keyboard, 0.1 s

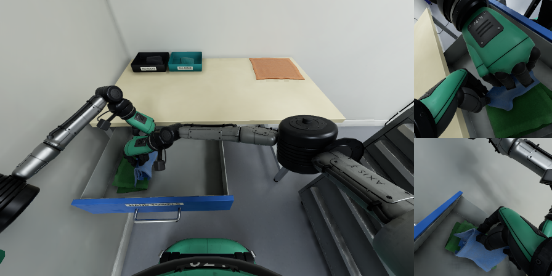R -261 487 278, -32 95 0, -95 -32 0, 4, tips 15 33 125, 22 51 126, 7 53 128, -13 49 122, -28 49 110. L -260 490 383, -30 96 1, -96 -30 0, 3, tips 17 -32 125, 21 -51 126, 3 -49 126, -12 -47 122, -27 -49 109. Base. Head 0 44. Camera 1296, 0 78 63, 100 0 0

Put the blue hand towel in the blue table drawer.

R> d5 f3 s1 x4 L> d5 f3 x3
